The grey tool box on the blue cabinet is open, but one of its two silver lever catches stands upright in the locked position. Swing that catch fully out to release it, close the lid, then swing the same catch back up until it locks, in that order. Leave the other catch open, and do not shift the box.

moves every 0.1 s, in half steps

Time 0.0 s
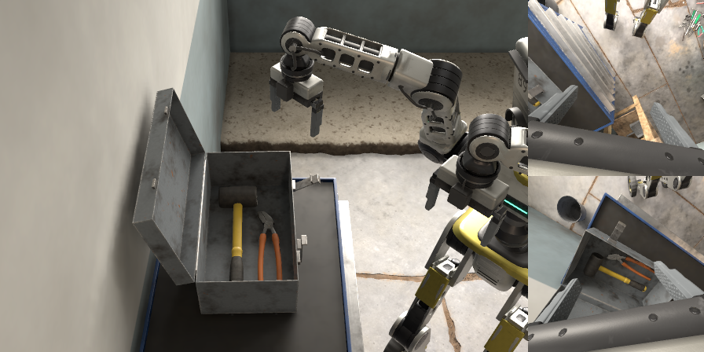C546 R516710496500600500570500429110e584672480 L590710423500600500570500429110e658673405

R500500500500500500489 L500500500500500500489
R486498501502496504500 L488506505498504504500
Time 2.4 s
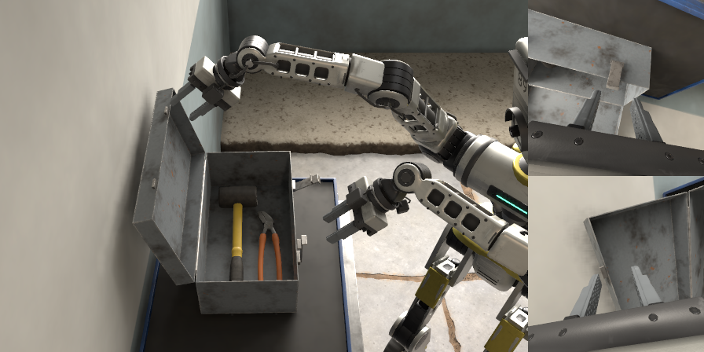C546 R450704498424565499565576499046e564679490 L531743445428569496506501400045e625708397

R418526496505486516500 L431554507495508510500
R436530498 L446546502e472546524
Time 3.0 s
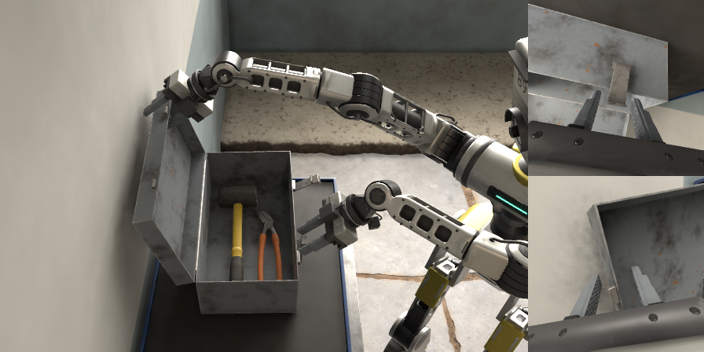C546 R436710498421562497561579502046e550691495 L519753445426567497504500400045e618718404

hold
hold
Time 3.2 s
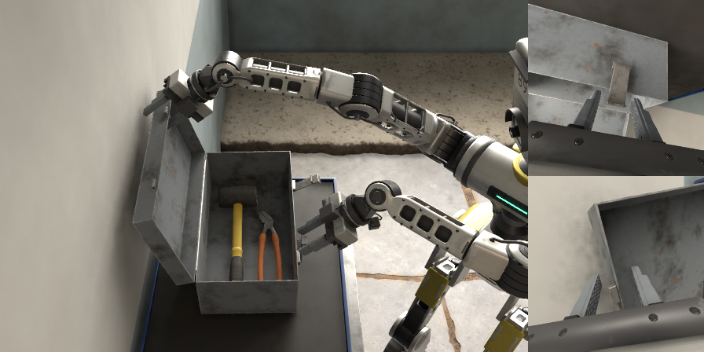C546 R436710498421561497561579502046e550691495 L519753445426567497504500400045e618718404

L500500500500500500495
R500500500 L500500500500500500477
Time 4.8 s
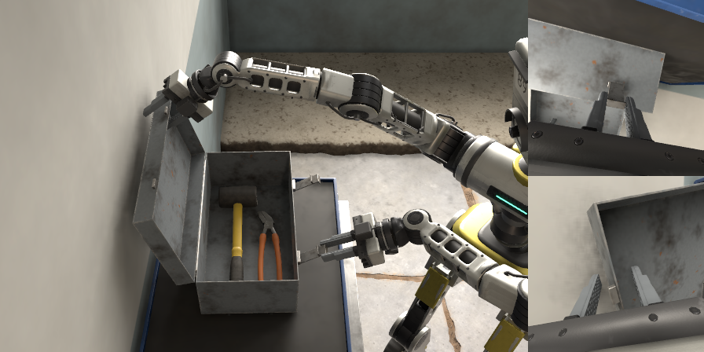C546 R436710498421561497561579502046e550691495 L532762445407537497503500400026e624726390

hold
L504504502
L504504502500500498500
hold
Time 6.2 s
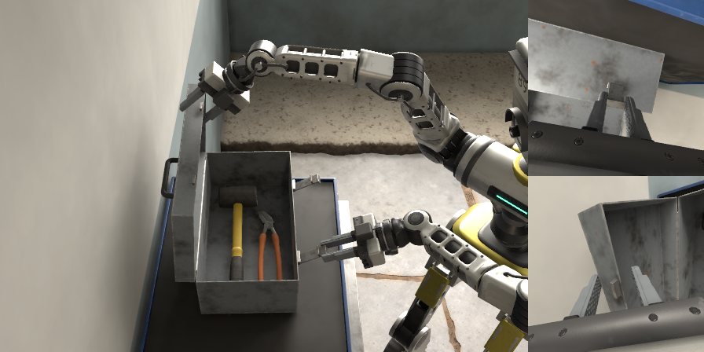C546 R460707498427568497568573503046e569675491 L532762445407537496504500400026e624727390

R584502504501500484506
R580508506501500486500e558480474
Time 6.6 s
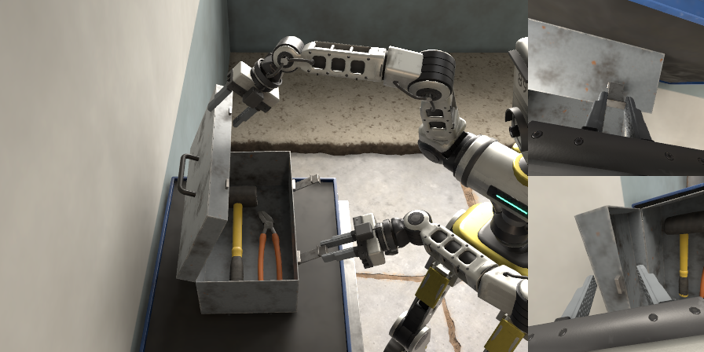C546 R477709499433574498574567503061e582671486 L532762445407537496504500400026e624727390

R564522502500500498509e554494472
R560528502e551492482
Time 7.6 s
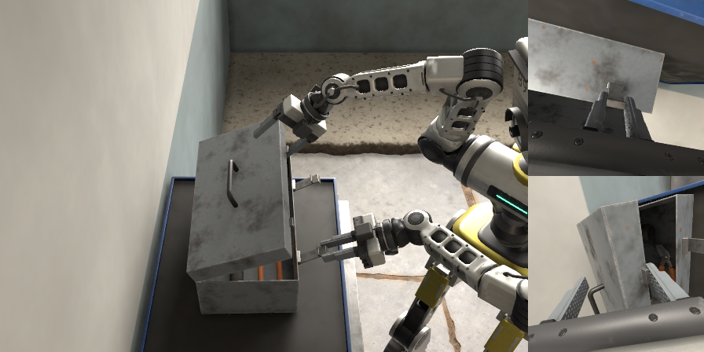C546 R503733500433574498574567503087e605668482 L532762445407537496504500400026e624727390

R526552500
R520550501
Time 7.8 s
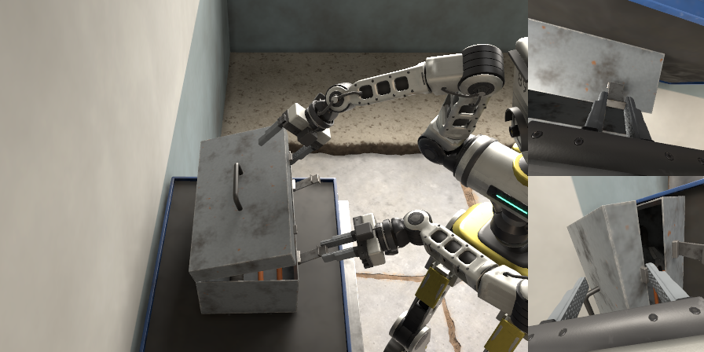C546 R505739500433574498574567503087e605667485 L532762445407537496504500400026e624727390

R516546501e491494519
R510542501e485498513
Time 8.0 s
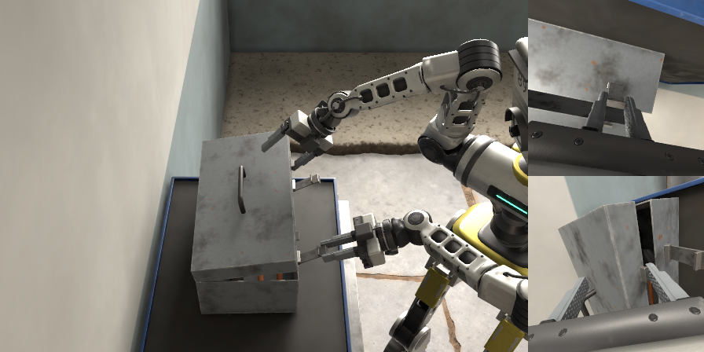C546 R507744500433574498574567503087e604666487 L532762445407537496504500400026e624727390

R506536500e481498513
R502528500e481496517
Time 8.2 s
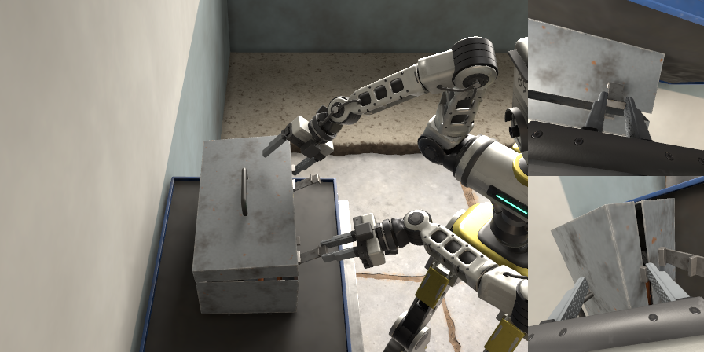C546 R507748500433574498574567503087e602666489 L532762445407537496504500400026e624727390

R500522500e485496519
R500516500e487498517
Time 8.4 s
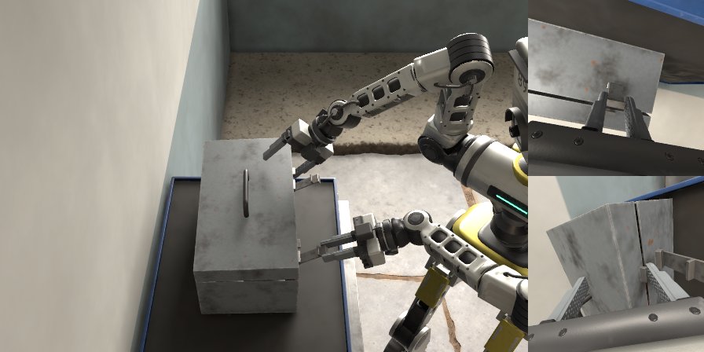C546 R507750500433574498574567503087e601665491 L532762445407537496504500400026e624727390

R500510500e491498511
R500504500e496498504
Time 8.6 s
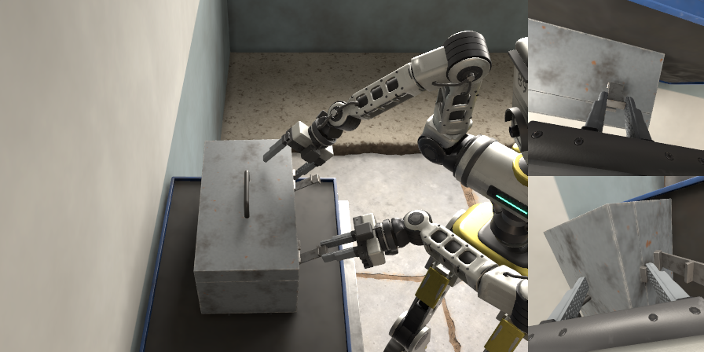C546 R507751500433574498574567503087e600665493 L532762445407537496504500400026e624727390

Re498500500
hold
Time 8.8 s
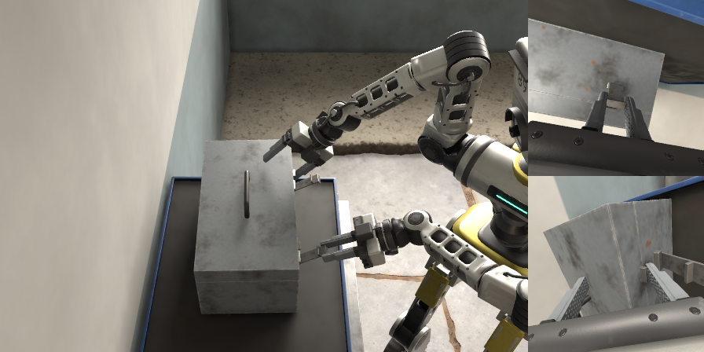C546 R507751500433574498574567503087e599665493 L532762445407537496504500400026e624727390

hold
L502498502500500496500
L500490502501500492500
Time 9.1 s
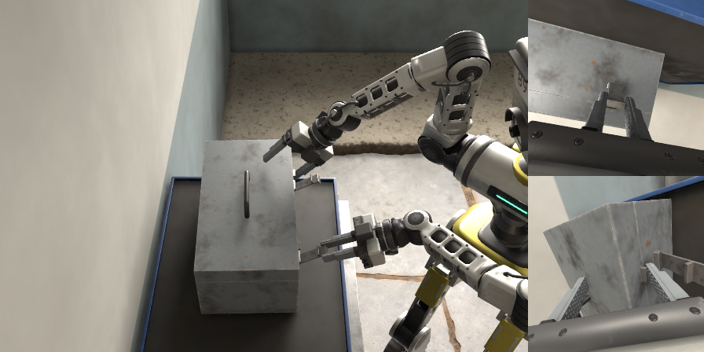C546 R507751500433574498574567503087e599665493 L532762445407537496504500400026e624726390

L492480499499500486500
L486472499499500484500
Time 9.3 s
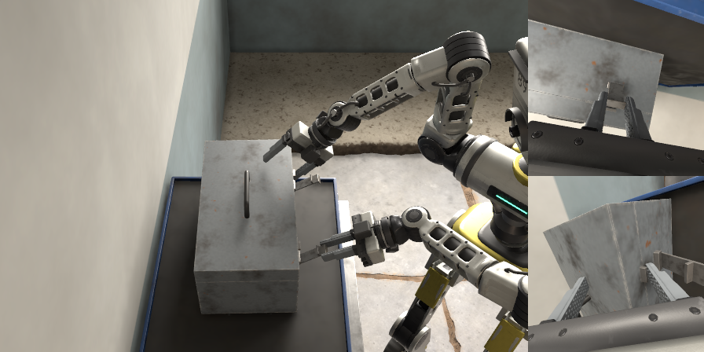C546 R507751500433574498574567503087e599665492 L531761445410543497504500400026e624724391

L478468498501500482500
L472470498501500480500
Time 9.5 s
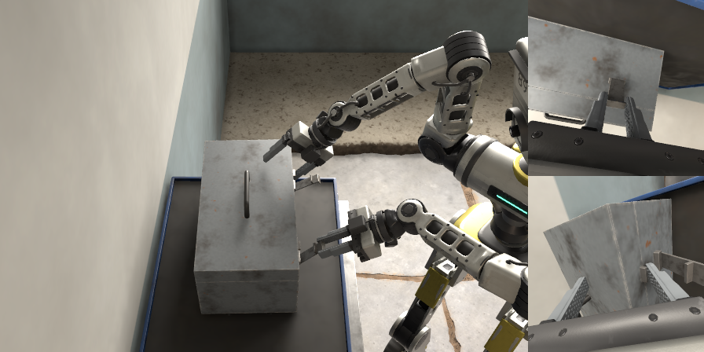C546 R507751500433574498574567503087e599665493 L529758445413549497503500400026e623720392

R498500500 L468474498502498478500
L468480498500498478500
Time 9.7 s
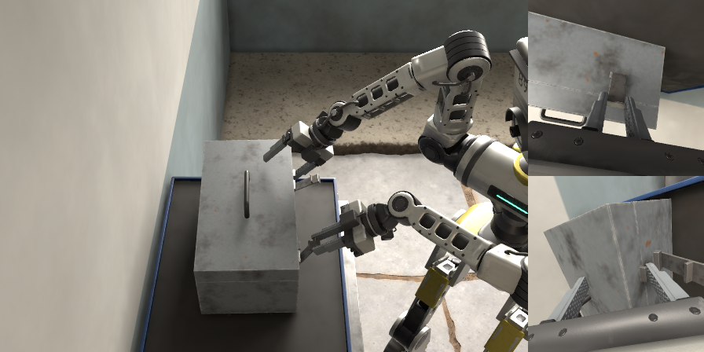C546 R507751500433574498574567503087e599665493 L526755445418557497503500400026e622717396

L468486498499500482500
L474490498501498488500
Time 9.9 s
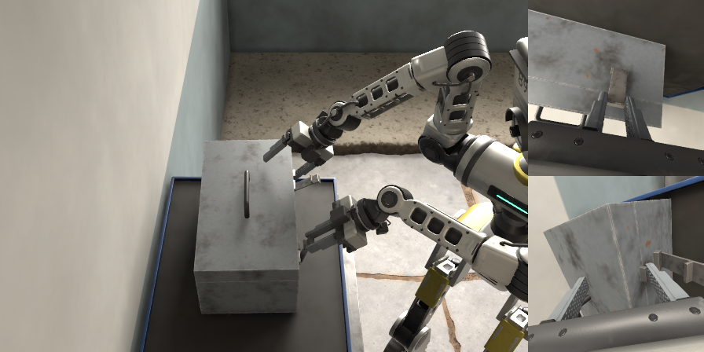C546 R507751500433574498574567503087e599665492 L523754445422563498503500400026e620716400

L480494499501498492500
L486496501500500494500
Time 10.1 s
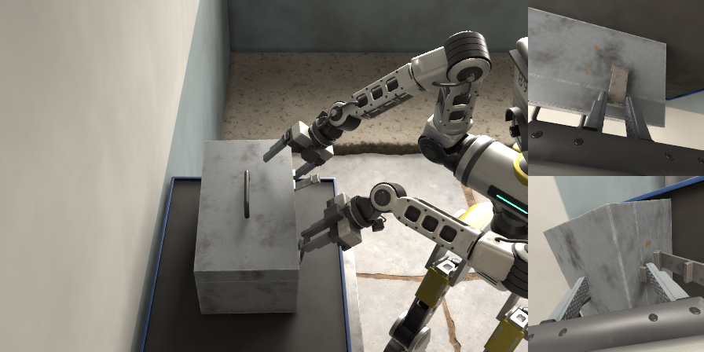C546 R507751500433574498574567503087e599665492 L521753445425566498503500400026e619716402

L492498499
hold
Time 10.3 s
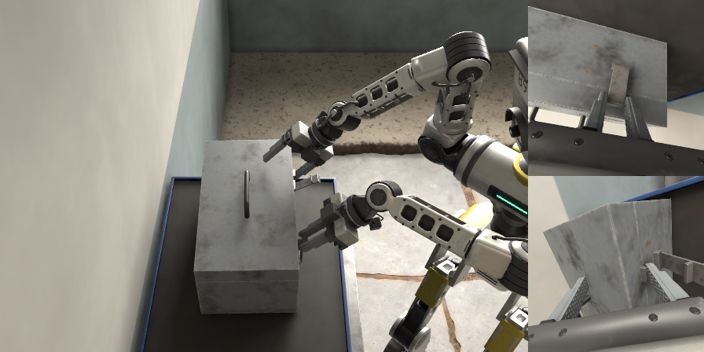C546 R507751500433574498574567503087e599665492 L520753445426567498503500400026e619716404

L500500500
hold
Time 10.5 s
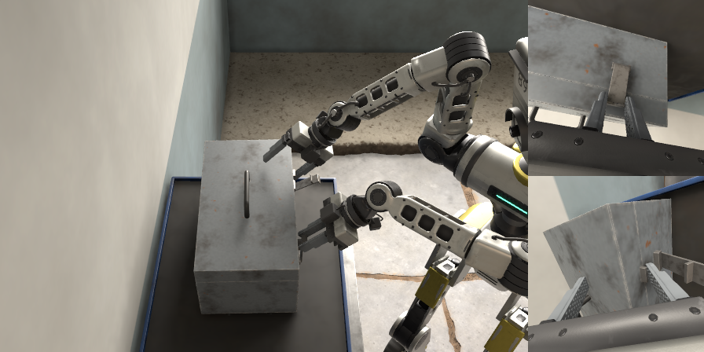C546 R507751500433574498574567503087e599665492 L520753445426567498503500400026e619716404

L500500500500500500520
hold
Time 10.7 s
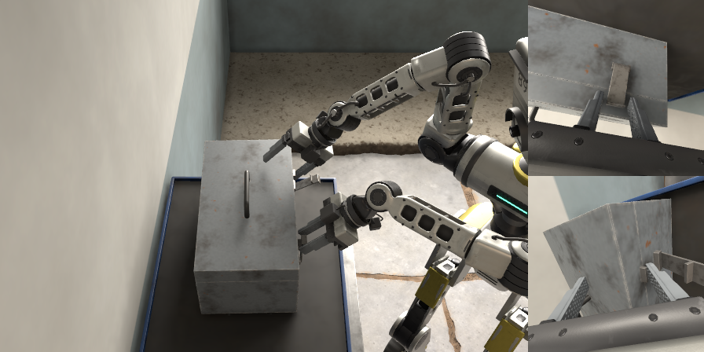C546 R507751500433574498574567503087e599665492 L520753445426567498503500400046e619716404

hold
hold
R502498502 L502498500
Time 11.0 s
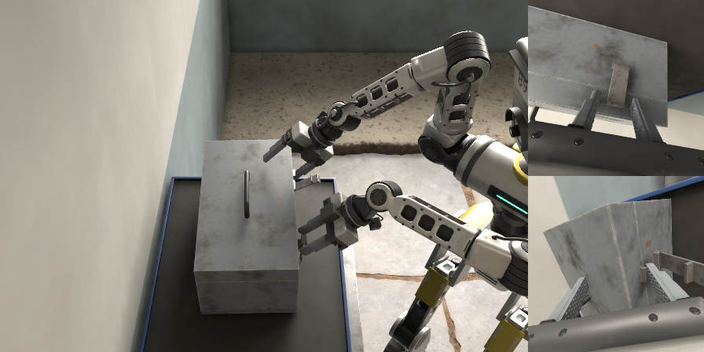C546 R507751500433574498574567503087e599665492 L520753445426567498503500400046e619716404

R515490511500500498500 L512488501
R526478524500500496523e531512452 L528474500500498500520
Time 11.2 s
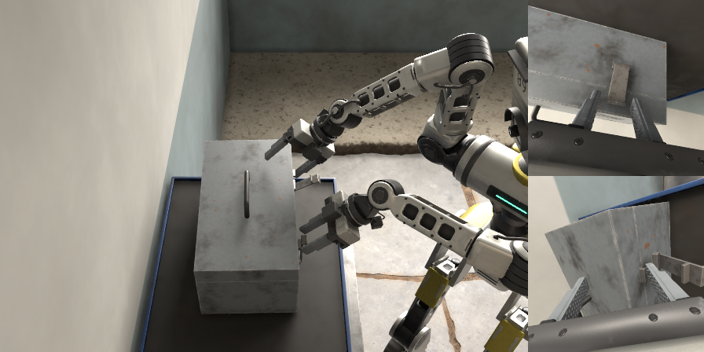C546 R509750502434575498575566503086e601665491 L521751445426567497503500400047e619715403

R523460546501500486500 L544456501
R508444565500500476500 L552444502500500500525
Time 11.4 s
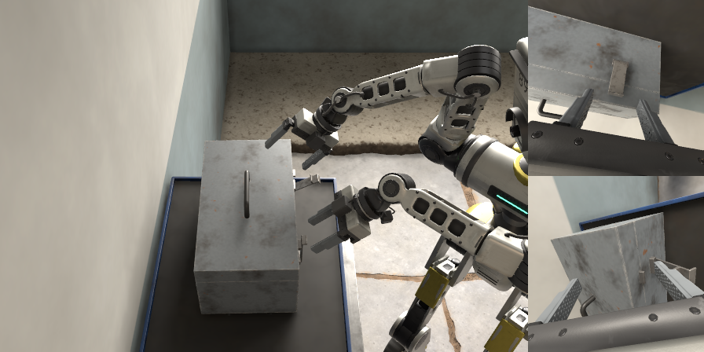C546 R511745508438579498579562503110e603667484 L527746445426567497504500400081e621712401

R495434570500500472500 L552440504
R490432563502500474500 L550442503500500500520
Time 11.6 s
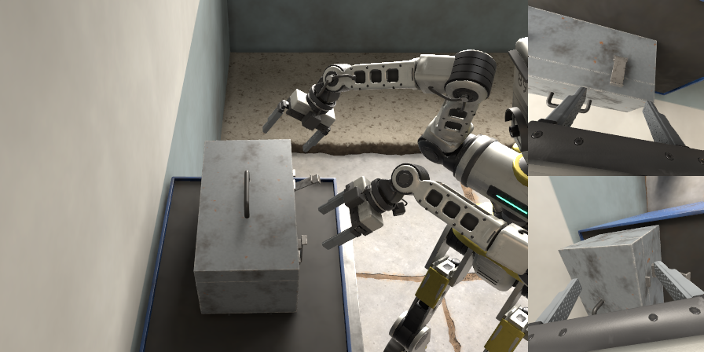C546 R510737515447585497585553503110e600668482 L532739445426567497504500400101e625708398

R489434545503500480500 L542448501
R488442529501500486500e464508494 L532458500500500500504
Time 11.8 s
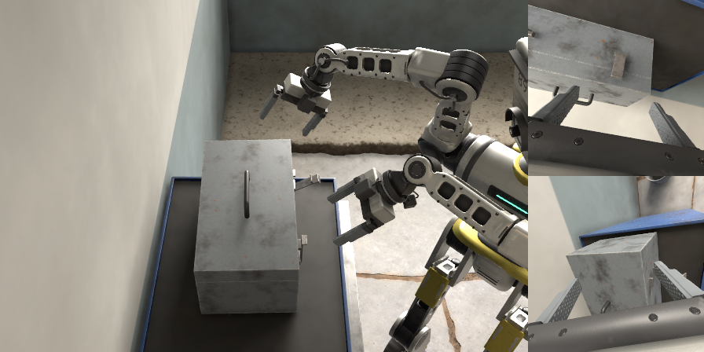C546 R509730519453588498588547504110e596669482 L536734445425567497504500400110e628704396

R489456515 L524472502
R492470505500500498500 L516480501
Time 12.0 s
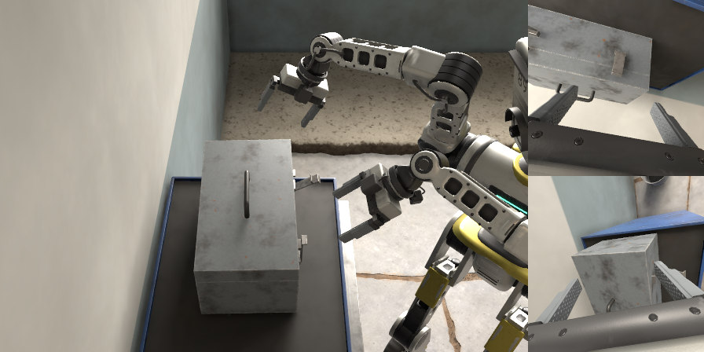C546 R508726520454589498589546503110e593669481 L539731446425567497504500400110e629702395

R498484502 L510490501
hold
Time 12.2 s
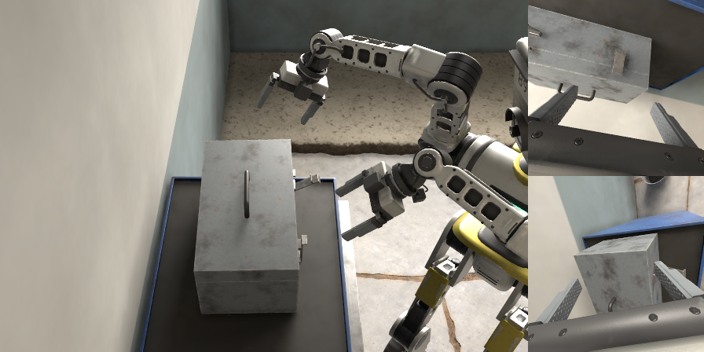C546 R508725521455589498589545504110e593669481 L540730446426567497504500400110e630701395

hold
hold
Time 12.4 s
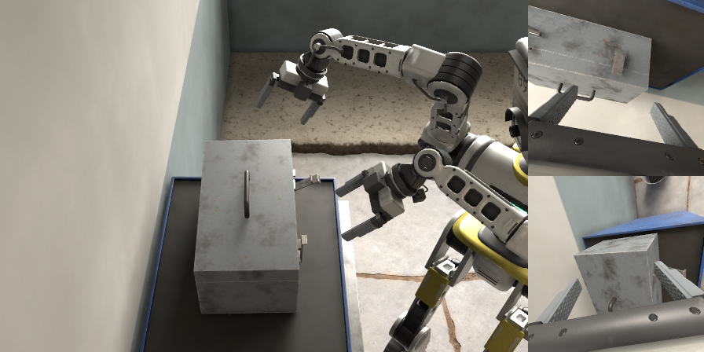C546 R508725521455589498589546504110e593669481 L540730446426567497504500400110e630701395

hold
hold
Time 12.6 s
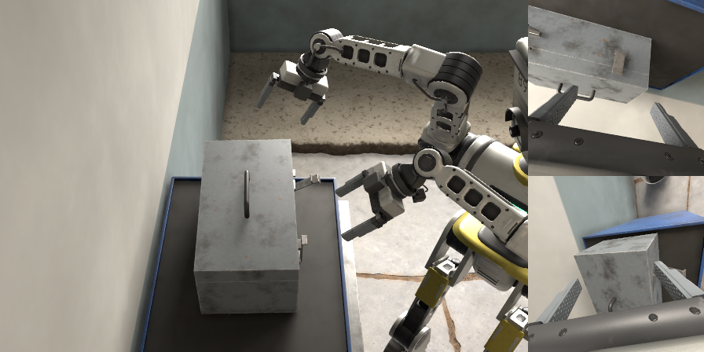C546 R508725521454589498589546504110e593669481 L540730446426567497504500400110e630701395

hold
hold
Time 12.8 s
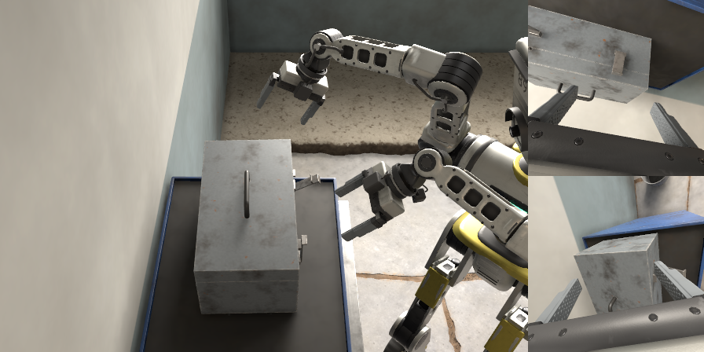C546 R508725521454589498589546504110e593669481 L540730446426567497504500400110e630701395

hold
hold
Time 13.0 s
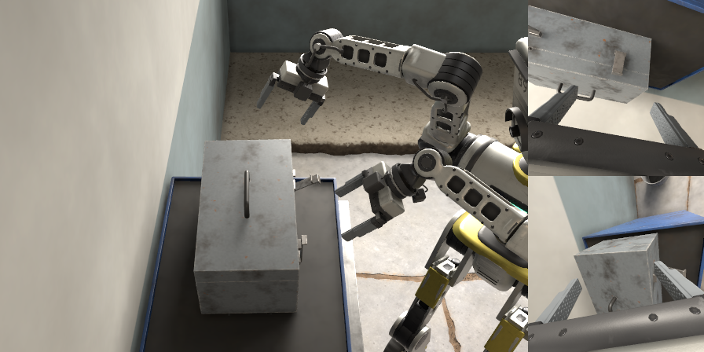C546 R508725521454589498589546504110e593669481 L540730446426567497504500400110e630701395

done
